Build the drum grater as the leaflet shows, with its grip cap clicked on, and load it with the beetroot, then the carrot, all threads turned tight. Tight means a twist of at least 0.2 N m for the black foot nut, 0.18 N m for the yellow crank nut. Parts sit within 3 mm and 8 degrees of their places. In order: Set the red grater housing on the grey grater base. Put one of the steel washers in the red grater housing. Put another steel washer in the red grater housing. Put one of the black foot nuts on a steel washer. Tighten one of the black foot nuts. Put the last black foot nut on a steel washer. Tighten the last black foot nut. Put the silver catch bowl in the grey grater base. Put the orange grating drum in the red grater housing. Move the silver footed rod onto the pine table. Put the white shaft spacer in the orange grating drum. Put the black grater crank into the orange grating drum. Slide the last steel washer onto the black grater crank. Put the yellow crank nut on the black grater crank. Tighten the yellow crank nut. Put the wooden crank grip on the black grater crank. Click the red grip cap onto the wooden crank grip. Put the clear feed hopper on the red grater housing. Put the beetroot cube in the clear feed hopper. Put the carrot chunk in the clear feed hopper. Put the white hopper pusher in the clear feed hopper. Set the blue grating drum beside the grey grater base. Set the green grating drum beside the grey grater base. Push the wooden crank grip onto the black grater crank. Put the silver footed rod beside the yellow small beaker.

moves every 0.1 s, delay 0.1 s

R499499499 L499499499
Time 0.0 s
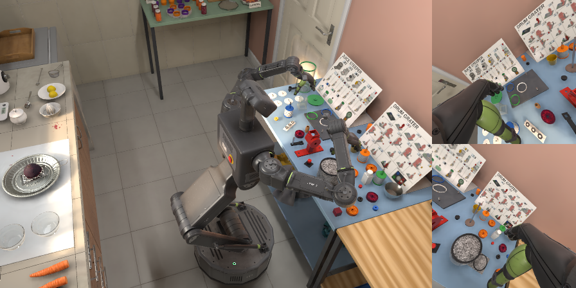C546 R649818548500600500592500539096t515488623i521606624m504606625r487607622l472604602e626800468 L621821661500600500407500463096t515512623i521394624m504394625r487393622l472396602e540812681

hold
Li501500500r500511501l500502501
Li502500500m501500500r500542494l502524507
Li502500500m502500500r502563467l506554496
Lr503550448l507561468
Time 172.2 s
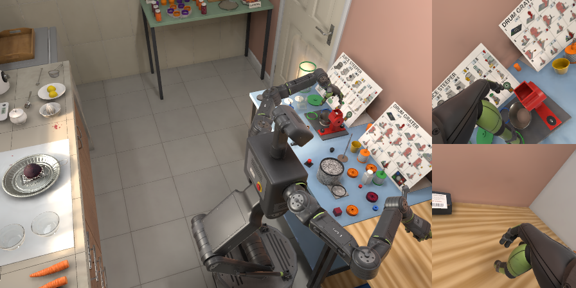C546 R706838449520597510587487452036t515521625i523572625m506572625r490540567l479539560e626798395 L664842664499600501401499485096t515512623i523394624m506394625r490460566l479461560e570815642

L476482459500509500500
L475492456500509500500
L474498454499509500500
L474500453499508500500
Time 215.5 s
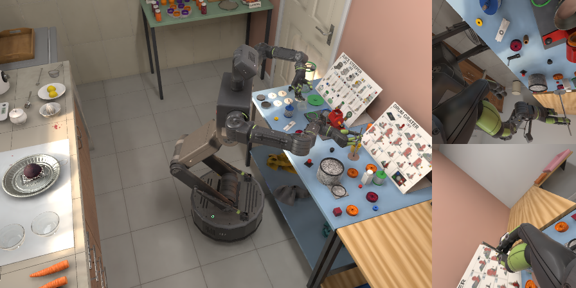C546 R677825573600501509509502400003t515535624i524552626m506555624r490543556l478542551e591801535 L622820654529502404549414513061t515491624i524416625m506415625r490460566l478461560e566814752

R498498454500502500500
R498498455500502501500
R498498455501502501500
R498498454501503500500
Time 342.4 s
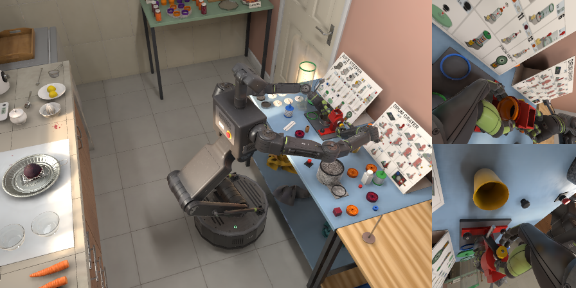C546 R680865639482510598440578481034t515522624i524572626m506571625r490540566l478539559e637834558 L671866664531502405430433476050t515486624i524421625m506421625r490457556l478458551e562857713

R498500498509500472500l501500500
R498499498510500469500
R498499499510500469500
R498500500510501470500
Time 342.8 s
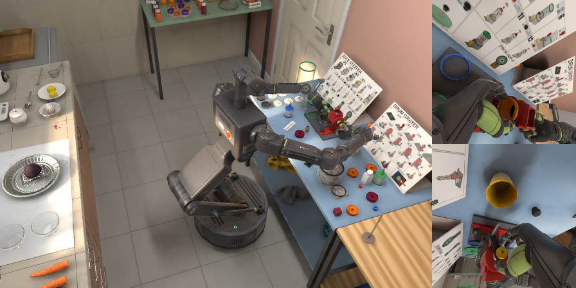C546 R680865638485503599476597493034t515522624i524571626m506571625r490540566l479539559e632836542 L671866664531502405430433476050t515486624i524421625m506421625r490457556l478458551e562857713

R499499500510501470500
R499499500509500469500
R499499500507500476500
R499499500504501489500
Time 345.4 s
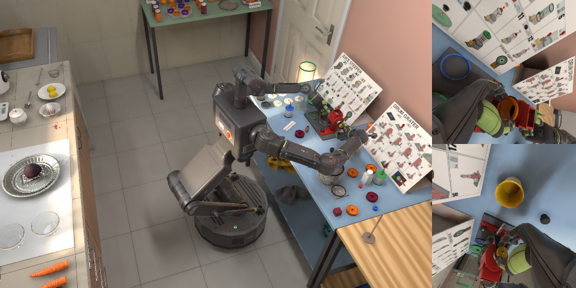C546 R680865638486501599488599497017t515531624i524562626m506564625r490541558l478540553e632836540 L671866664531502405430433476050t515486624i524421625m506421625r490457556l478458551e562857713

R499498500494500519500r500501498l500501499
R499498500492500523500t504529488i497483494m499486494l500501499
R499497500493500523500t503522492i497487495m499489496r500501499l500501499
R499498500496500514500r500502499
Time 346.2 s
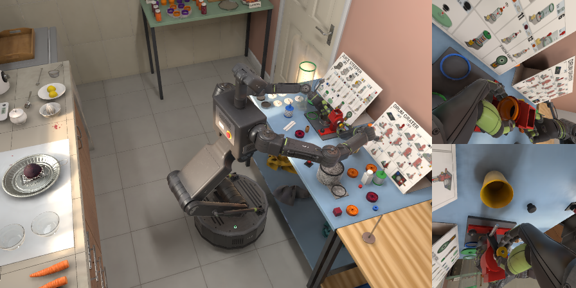C546 R680865638483508598454588485017t515531624i523562626m506564625r490543556l478542551e635834551 L671866664531502405430433476050t515486624i524421625m506421625r490457556l478458551e562857713

R499498500497500510500t505532486i497482493m499484493
R499498500495500518500
R499498500496500513500t504529488i496484494m500486494
Rt503522492i498487495m500489495
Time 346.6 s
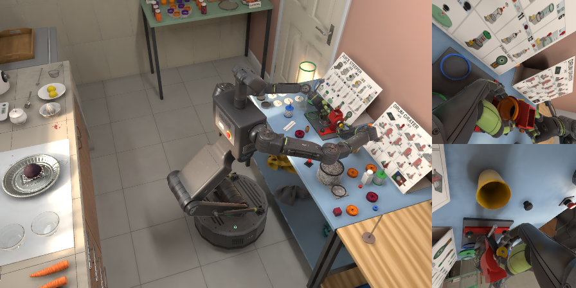C546 R680865638482510598441578481016t515531624i524561626m505564625r490543556l478542551e637834558 L671866664531502405430433476050t515486624i524421625m506421625r490457556l478458551e562857713

R498498500500500501500t504524491i498486495
Rt504527489i498484494m500487494
Rt505531487i497483493m500485493
Rt504525491i497486495m500488495
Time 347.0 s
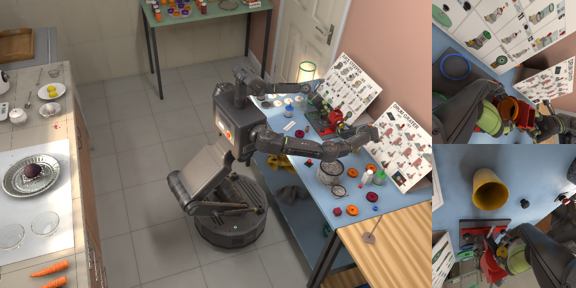C546 R680865638482510598439577480017t515531624i524561626m507564625r490543556l478542551e637834559 L671866664531502405430433476050t515486624i524421625m506421625r490457556l478458551e562857713

Rt501509498i498496499m499496499
Rt500499500i500501500m499501500
Rt500497500i500503500m499503500
Rt500495500i500505500m500505500 Lt501463490
Rt500492500i500510500m500508500r500498504l501498504
Rt500494500i499508499m500505500l500499503
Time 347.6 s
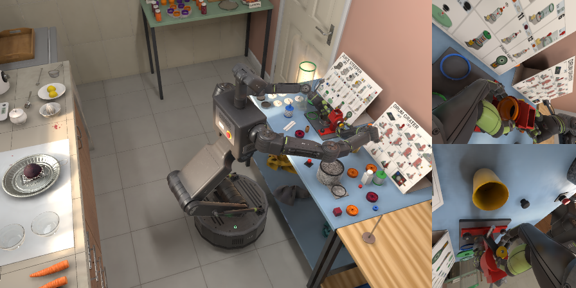C546 R680864638482510598439577481026t515526624i524566626m506569625r490543556l478542551e637834559 L671866664531502405430433476050t515486624i524421625m506420625r490457556l478458551e562857713

Rt500497500i499504499m500501500r500498507l501498506
Rr500500504l500500503
Rr500500504l500500503
Rl500500502
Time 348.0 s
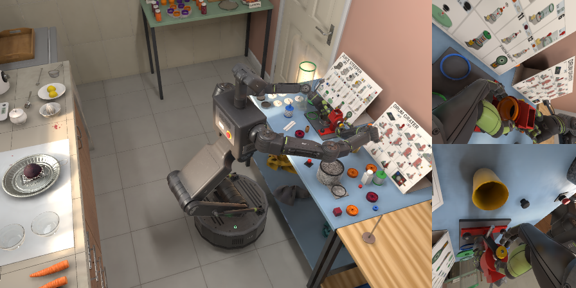C546 R680864638482510598439577481035t515522624i523572625m506571625r490541563l478540557e637834559 L671866664531502405430433476050t514486624i524421625m506420625r490457556l478458551e562857713

Rr500500502
R499498500500500498500r500500502
R498499499504500487500l501500501
R498499499508500475500r500499501
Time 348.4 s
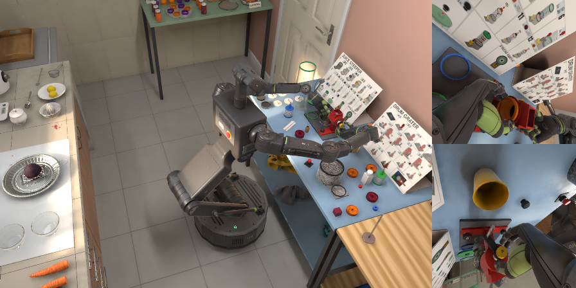C546 R680864639482509598445582482035t515522624i523572625m506571625r490541565l478539559e636834556 L671866664531502405430433476050t514486624i524421625m506421625r490457556l478458551e562857713

R498499498509500470500
R499499499510500469500
R499500500510501470500e488504470
R498500500510501470500
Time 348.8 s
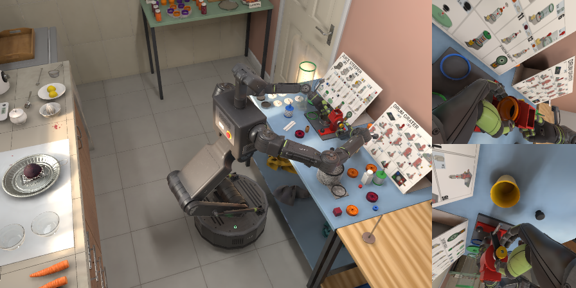C546 R680865638485501599486599497035t515522624i523572625m506571625r490540566l479539559e632836540 L671866664531502405430433476050t514486624i524421625m506420625r490457556l478458551e562857713

R498499500510500469500
R499500500509500471500
R499499500505501482500
R499499500502501494500 Lt503463490
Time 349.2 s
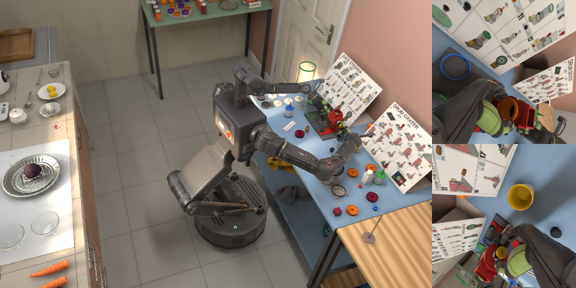C546 R680865638485495599524597509035t515522624i523572625m506571625r490540566l479539559e627839532 L671866664531502405430433476050t514486624i524421625m506420625r490457556l478458551e562856713

hold
R499499500
Rt500504500i500497500m500495500
hold
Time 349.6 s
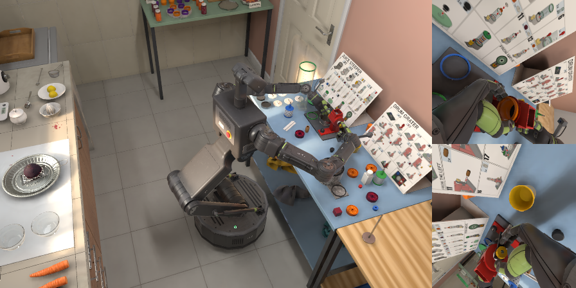C546 R680865638485494599525596510033t515523624i523571625m506570625r490540566l479539559e627839532 L671866664531502405430433476050t514486624i524421625m506420625r490457556l478458551e562856713

R498499501t500504500i500497500m500495500
Rt500504500i500497500m500495500
Ri500497500m500495500 Lt504463490
R499499501t500503500i500497500m501500500
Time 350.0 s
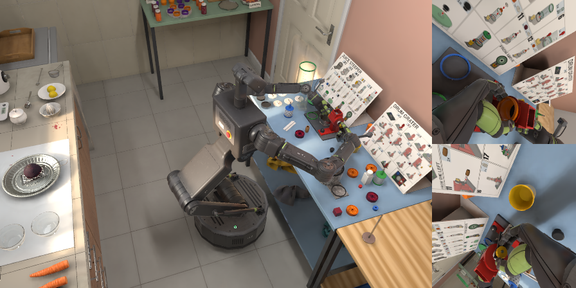C546 R680865638485494599525596509023t515527624i523567625m506564626r490540566l479539559e627839532 L671866664531502405430433476050t514486624i524421625m506420625r490457556l478458551e562856713

Rt500499500i500497500
Ri500497500
R499498500499500501500i500497501
R499498500497500510500i500496500m499500500
R499498501494499519500t500501500i500501500m499499500
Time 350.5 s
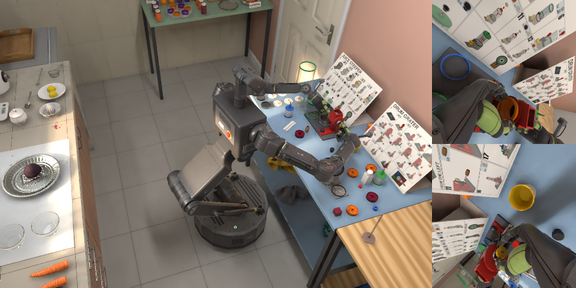C546 R680865638485495599522597508023t515526624i524564626m507565625r490540566l479539559e628838533 L671866664531502405430433476050t514486624i524421625m506420625r490457556l478458551e562856713

R499498501492499524500t501513497i499495498m499493498r500500499l500500499
R498497501493500523500t502524492i498490496m500488495r500500497l500500497
R498497500496500514500t503524492i499489496m500488495
Rm499487495r500500497
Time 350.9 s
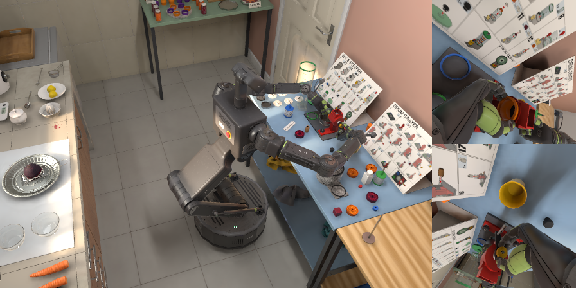C546 R680865639486500599490600498018t514530623i523562625m507565625r490540564l479540557e631837540 L671866664531502405430433476050t515486624i524421625m506421625r490457556l478458551e562856713

Rt504524491i498488496m499485494r500500497l501501498
R499498500500500500500t504527490i497487496m499484493l501501498
Rt504530487i497485495m499483492r500500497l500501498e501495501
Rt505531487m499482492r500500497l500500498
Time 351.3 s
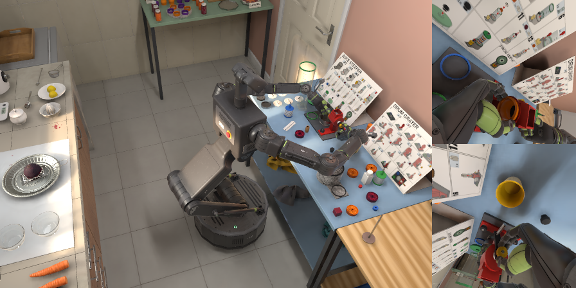C546 R680865638485501599489599497017t514531624i524562625m506564625r491540561l479540555e632836540 L671866664531502405430433476050t516486624i524421625m506421625r490457556l478458551e562857713

R498498500l500500498
Ri497485494r499501498l500501498
R499499500499500502500
R499498500497500510500
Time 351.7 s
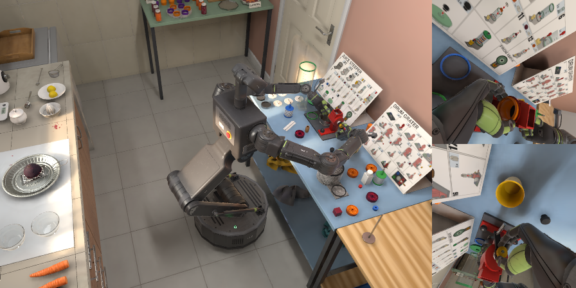C546 R680865638485501599489599497017t515531624i524562625m506564625r490541558l479541552e632835540 L671866664531502405430433476050t516486624i524421625m506421625r490457556l478458551e562857713

R499498500494500519500r500501499l500500499
R499498500492500524500
R498497500493500523500
R498497500496500514500r500501499
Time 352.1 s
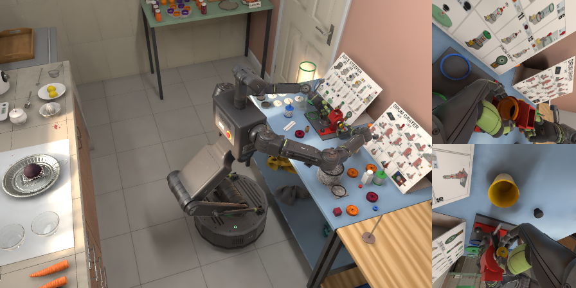C546 R680865638484506599462592488017t514531624i524562625m506564625r490542557l478541551e635834549 L671866664531502405430433476050t516486624i523421625m506421625r490457556l478458551e562857713

hold
hold
R498498500497500510500
R499498500494499519500
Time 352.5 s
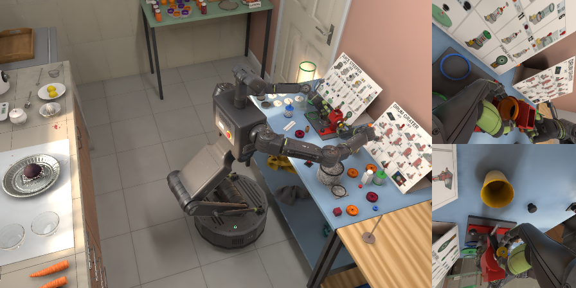C546 R680864638483507598453587486017t513531624i524562625m506564625r490542556l478541551e636834553 L671866664531502405430433476050t516486624i523421625m506421625r490457556l478458551e562857713

R499498500495499515500
R498498500 Lt500463490m500517496
Rt509531486r500501500
hold
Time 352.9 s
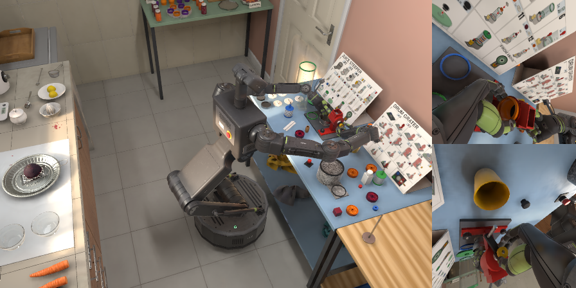C546 R680865638481510598440577480016t512531623i524561625m506564625r490542556l478541551e637834559 L671866664531502405430433476050t517486624i523421625m506421625r490457556l478458551e562857713

Rt508524491i498489496m500486494
Rt502508498i499496499m500495498
Rt499499500i500501500m500501500r500499500
R498498500t499497500i500503500m500503500
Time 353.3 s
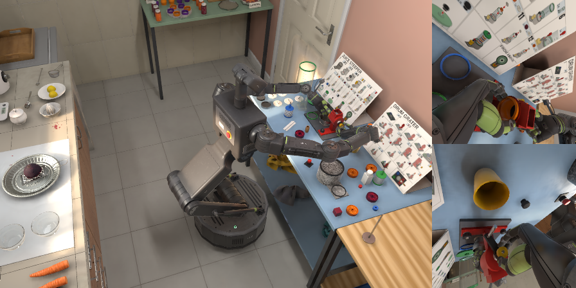C546 R680864638481510598440577480018t512530623i524562625m506565626r490543556l478541551e637834559 L671866664531502405430433476050t516486624i523421625m506421625r490457556l478458551e562857713

Rt500495500i500505500m500504500
Rt502492500i499508500m500507499r500499502l500500503 Lt500463490
Rt503494501i499508500m500504500r500498506l500499503
Ri499504500r500500505l501498506
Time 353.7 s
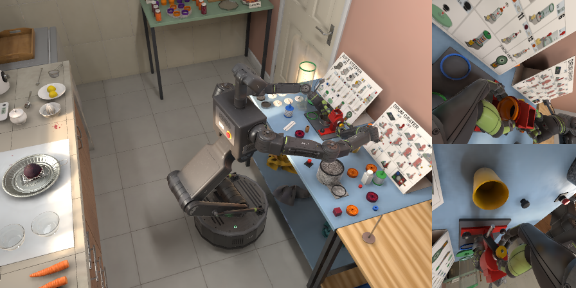C546 R680864638481510598439577480031t512524624i524569625m506571625r490541558l478541553e637834559 L671866664531502405430433476050t515485624i524421625m506420625r490457556l478458551e562857713

Rr500499503
Rt501500500i500499500r500500502l500500503
Rr500500502l500500502
Rr500500502l500500502
